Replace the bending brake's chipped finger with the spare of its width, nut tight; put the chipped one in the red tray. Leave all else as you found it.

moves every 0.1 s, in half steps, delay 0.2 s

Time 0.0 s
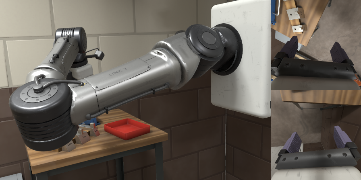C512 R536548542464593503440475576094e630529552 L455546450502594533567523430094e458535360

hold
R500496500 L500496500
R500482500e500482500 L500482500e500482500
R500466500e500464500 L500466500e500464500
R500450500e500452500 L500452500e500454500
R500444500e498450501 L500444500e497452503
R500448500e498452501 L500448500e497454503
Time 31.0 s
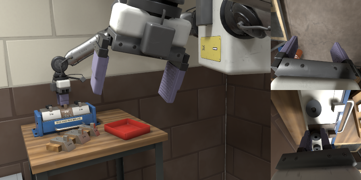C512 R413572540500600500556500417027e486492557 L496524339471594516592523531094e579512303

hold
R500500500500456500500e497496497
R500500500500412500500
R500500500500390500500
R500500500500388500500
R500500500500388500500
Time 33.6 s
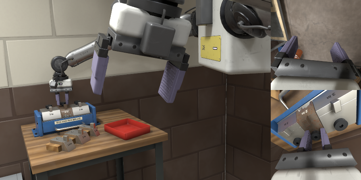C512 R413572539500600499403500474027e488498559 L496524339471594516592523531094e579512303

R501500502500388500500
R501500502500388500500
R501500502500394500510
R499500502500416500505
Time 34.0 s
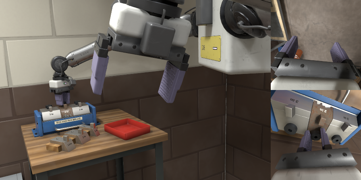C512 R413572540500600500450500413027e488500560 L496524339471594516592523531094e579512303

R499500502500450500500
R499500502500514500500e497492497
R500500500500574500500
R501500498500606500500
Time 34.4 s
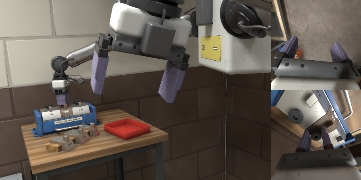C512 R413572540500600500497500400032e488501560 L496524339471594516592523531094e579512303

R501500498500612500500
R500500500500612500500
R498498499500612500500
R500500500500612500500
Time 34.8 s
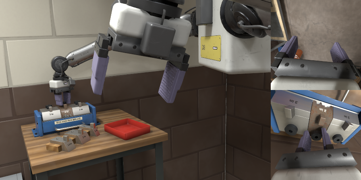C512 R413572540500600500431500427032e488499560 L497524339471594516592523531094e579512303

R500500500500612500500
R500500500500612500500e497492497
R500498500500612500500
R500498500500612500500
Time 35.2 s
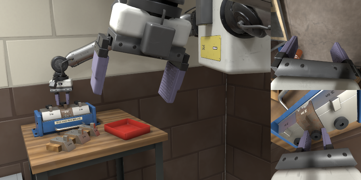C512 R413572540500600500400500498032e488499560 L497524339471594516592523531094e579512303

R501502498500612500500
R500502500500612500500
R500500500500612500500
R500498500500612500500e497490497
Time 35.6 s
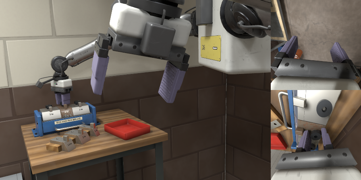C512 R413572540500600500429500570032e488498559 L497524339471594516592523531094e579512303

R500500500500610500500
R500500500500610500500
R502500501500612500500
R500500500500612500500
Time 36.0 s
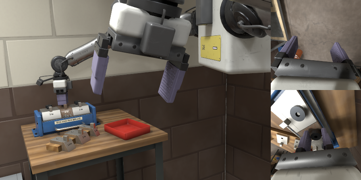C512 R413572540500600500500500600032e487496559 L496524339471594516592523531094e579512303

R498500499500612500500
R500500500500612500500
R500500500500612500500e497486495
R500500500500612500500
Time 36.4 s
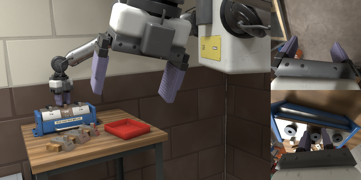C512 R413572540500600500571500570032e487496559 L496524339471594516592523531094e579512303

R500498500500612500500
R500500500500612500500
R500500500501612498500
R500500500501610498500
